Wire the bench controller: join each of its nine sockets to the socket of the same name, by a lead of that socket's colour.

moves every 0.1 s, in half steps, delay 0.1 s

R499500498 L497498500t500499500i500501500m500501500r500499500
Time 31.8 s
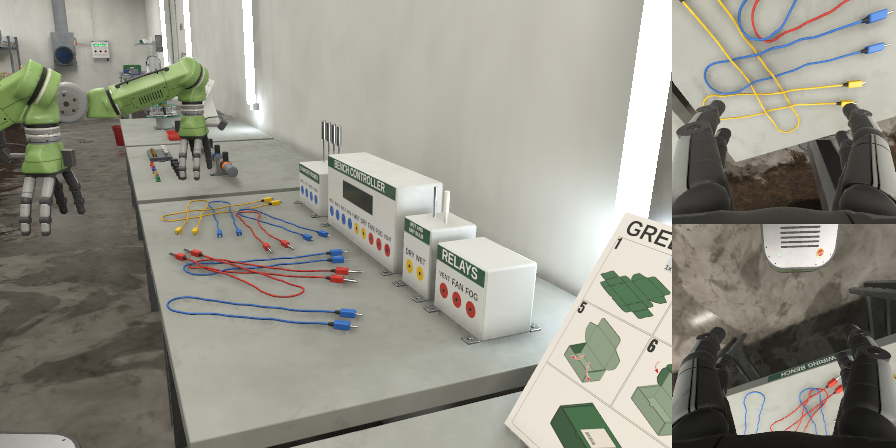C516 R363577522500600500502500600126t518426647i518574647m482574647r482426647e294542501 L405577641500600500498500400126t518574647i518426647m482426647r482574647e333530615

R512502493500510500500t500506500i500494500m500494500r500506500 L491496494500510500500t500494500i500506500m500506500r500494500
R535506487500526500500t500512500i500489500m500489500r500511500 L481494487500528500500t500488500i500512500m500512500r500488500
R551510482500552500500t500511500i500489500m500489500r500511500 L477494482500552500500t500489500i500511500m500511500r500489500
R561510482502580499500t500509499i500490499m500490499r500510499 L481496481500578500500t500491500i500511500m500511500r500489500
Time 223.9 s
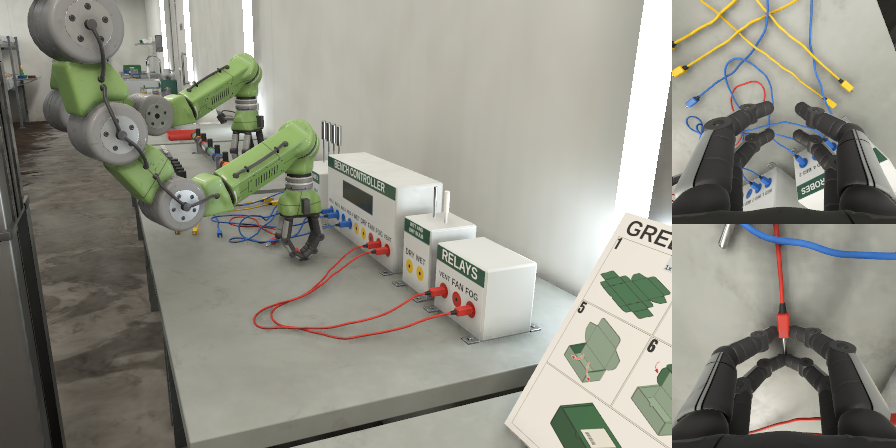C516 R480608557500600500593500537008t518488647i518512646m482506644r482495644e425565507 L439575652500600500536500593023t518519647i518481647m482481647r482519646e387535600

Rt500501499i500498499m500500501r500500501
Rt500499500i500501500m500500501r500499500
R499496498t500499500m500501500r500499500
Rt500498500i500501500m500502500r500498500
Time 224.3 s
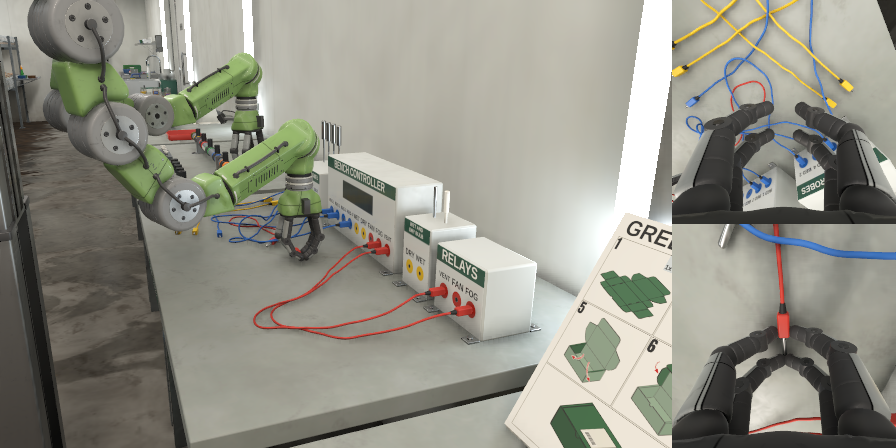C516 R480608557500600500593500537011t518487647i518514647m482507645r482495644e425565507 L439575652500600500536500593023t518519647i518481647m482481647r482519646e387535599

R498498501t500498500i500502500m500503500r500497500
R496500505t500495500i500505500m500506501r500492501
R488500524500498500500t500496500i500504500m500507501r500491501
R479500543i500502500m500507501r500492502
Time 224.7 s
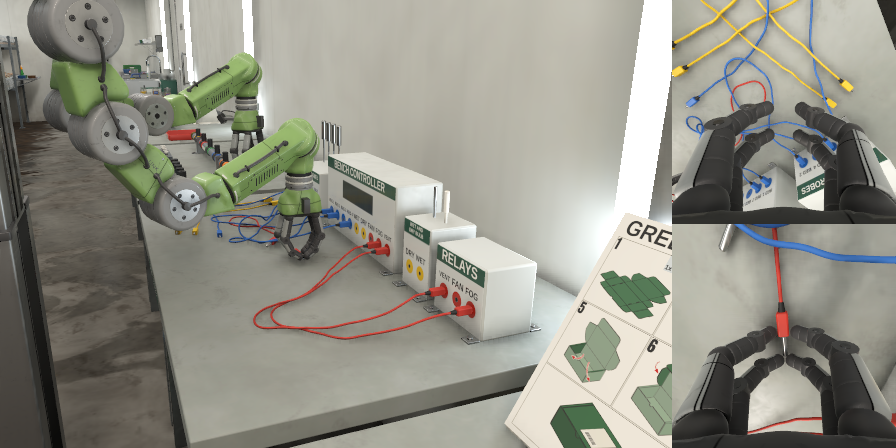C516 R480607558500600500593500537016t518484647i518516647m482510645r482491644e425565507 L439575652500600500536500593023t518519647i518481647m482481647r482519646e387535599

R477500549500498500500m500505501r500495501
R479502545500498500500r500497501
R488500528m500502501r500498501
R494498509
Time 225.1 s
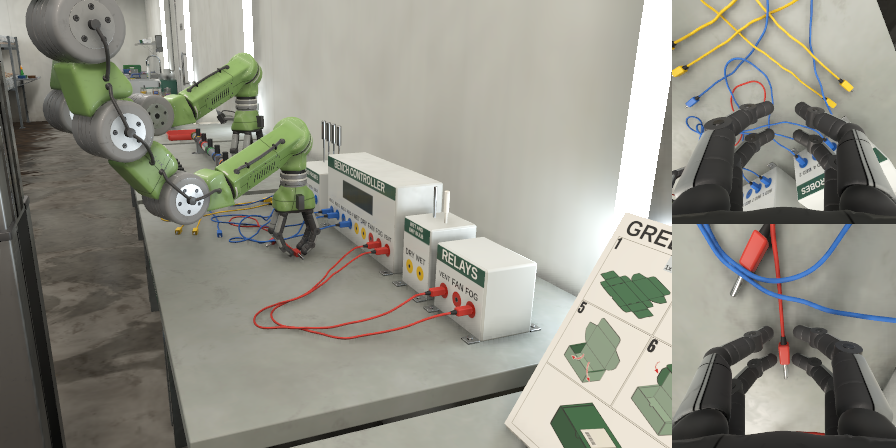C516 R476608567500600500592500538021t518481647i518518647m482517646r482483646e425563512 L439575652500600500536500593023t518519647i518481647m482481647r482519646e387535599

hold
R499498496
hold
hold
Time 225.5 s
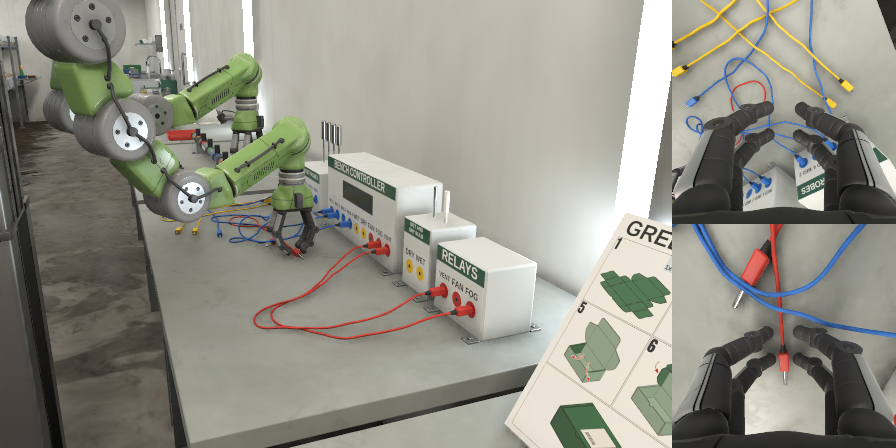C516 R475608569500600500592500539021t518481647i518518647m482518647r482482647e425563513 L439575652500600500536500593023t518519647i518481647m482481647r482519646e387535599

R497498500t500503500i500497500m500497500r500503500
Rt500505500i500495500m500495500r500506500
Rt500505500i500495500m500495500
Rt500505500i500495500m500495500r500506500
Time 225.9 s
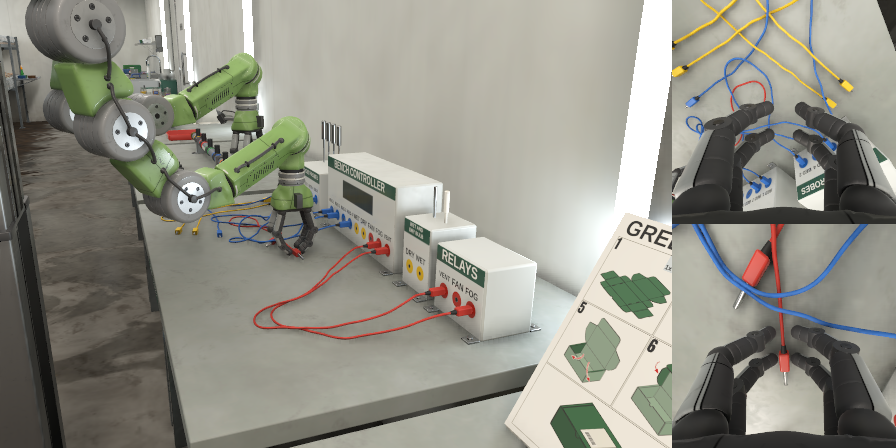C516 R475608569500600500592500539014t518485647i518515647m482515647r482486647e425563513 L439575652500600500536500593023t518519647i518481647m482481647r482519646e387535599

Rt500505500i500495500m500495500r500506500
Rt500505500i500495500m500499500r500501500
Rt500505500i500495500m500500499r500500499
Rt500505500i500495500
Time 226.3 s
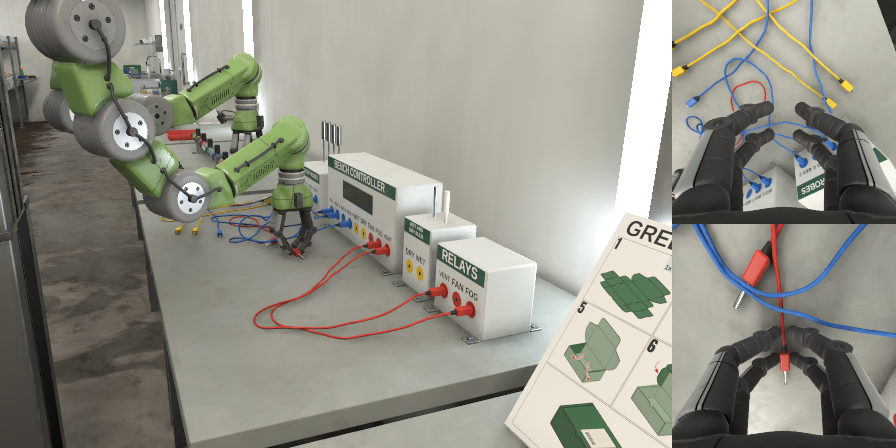C516 R475608569500600500592500539002t518491647i518509647m482514648r482487648e425563513 L439575652500600500536500593023t518519647i518481647m482481647r482519646e387535599

Rt500506500i500495500
Rt500506499i500494499
Rt500503499i500495499
Rt500510495i500486493m500488495r500513495
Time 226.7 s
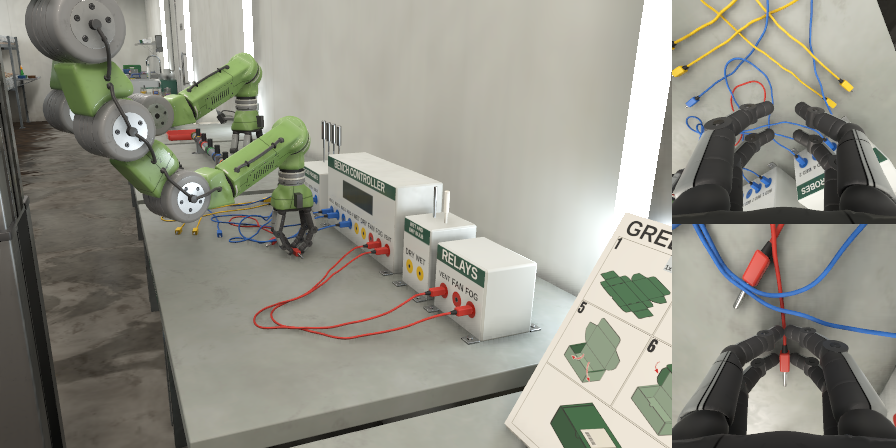C516 R475608569500600500592500539000t518493648i518508648m482514647r482487647e425563513 L439575652500600500536500593023t518519647i518481647m482481647r482519646e387535600

R499498498t500518490i500475486m500477489r500523489
R500492497t500524486i500468479m500470484r500530483
R506468495i500468480m500471485r500529484
R511444492500494500500t500523487
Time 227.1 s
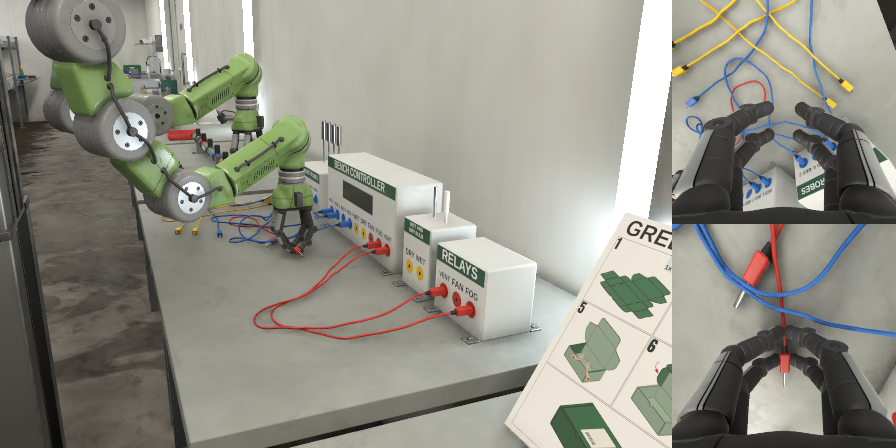C516 R475607569500600500592500538000t518494648i518508648m482512646r482489646e425563513 L439575652500600500536500593023t518519647i518481647m482481647r482519646e387535600

R515438484500464500500
R518446474500432500500
R524462465500414500500
R529474459500410500500
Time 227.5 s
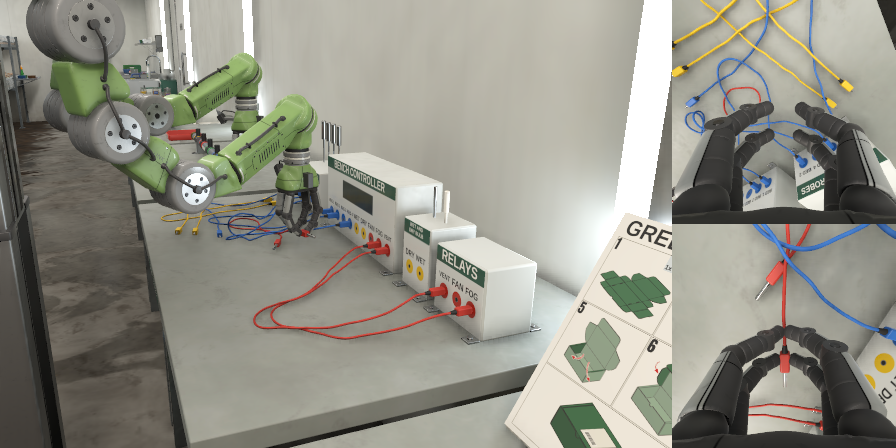C516 R479595565500600500575500566000t518494648i518508648m482512646r482489646e428559513 L439575652500600500536500593023t518519647i518481647m482481647r482519646e387535599

R534488455500408500500
R537498456500408500500
R541506458500408500500
R546508464499410498500
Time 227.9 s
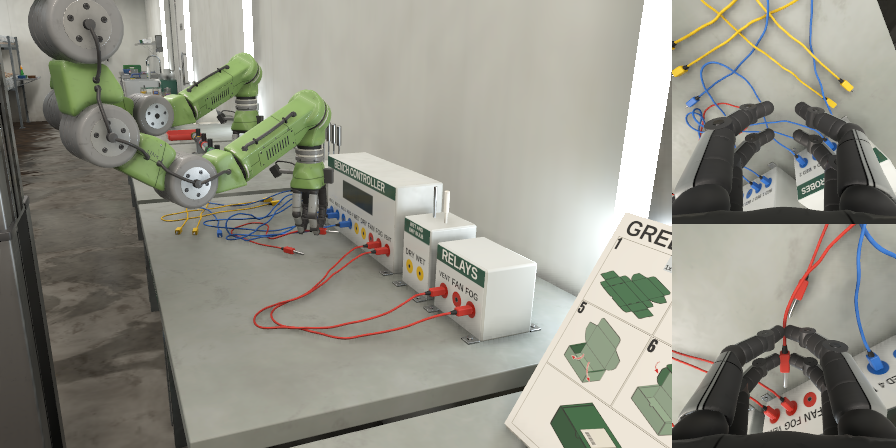C516 R487593556500600500517500598000t518494648i518508648m482512646r482489646e430555510 L439575652500600500536500593023t518519647i518481647m482481647r482519646e387535600

R551514475499422498500
R555516487500438500500
R549516499500466500500
R536514506
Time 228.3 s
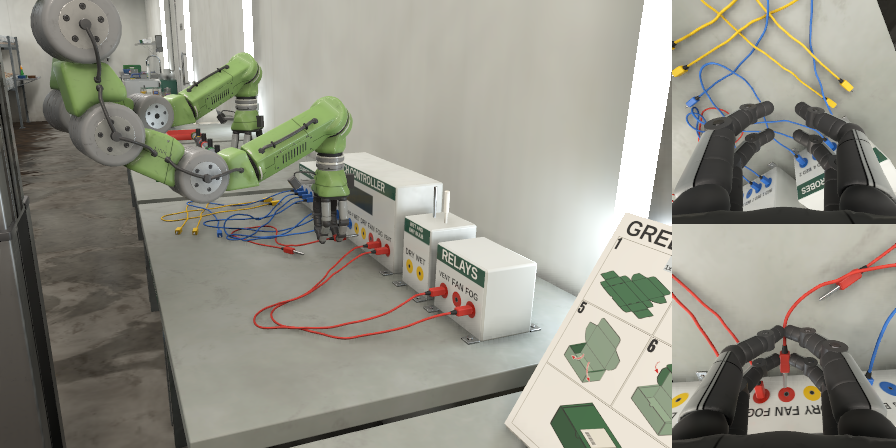C516 R498596552499600500466500594000t518494648i518508648m482512646r482489646e436553509 L439575652500600500536500593023t518519647i518481647m482481647r482519646e387535599

R521508505500498497500
R506502501
hold
hold
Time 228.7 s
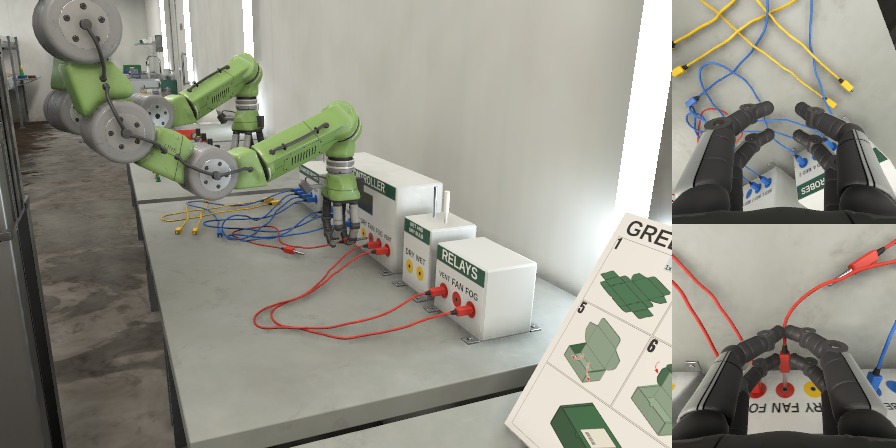C516 R502598553500600500464500593000t518494648i518508648m482512646r482489646e440552511 L439575652500600500536500593023t518519647i518481647m482481647r482519646e387535599

R499498498
hold
hold
R503502500502500499500
